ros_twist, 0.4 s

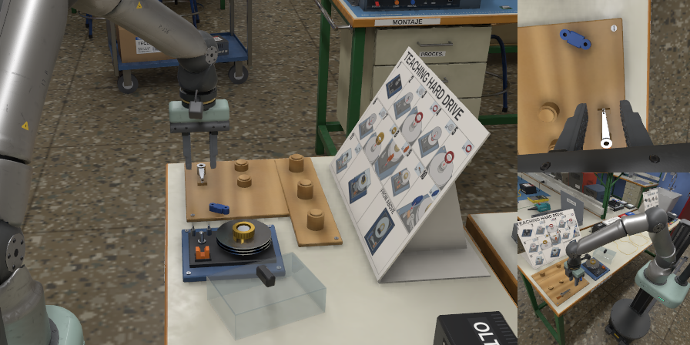R 509 -297 68, 0 0 -100, -1 100 0, 36. Camera -778 -271 712, 88 -10 -46, -11 -99 0

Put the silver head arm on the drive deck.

twist: {linear: {x: 0.168, y: -0.003, z: -0.018}, angular: {x: 0.00, y: 0.00, z: 0.00}}
gripper: {position: 0.036}
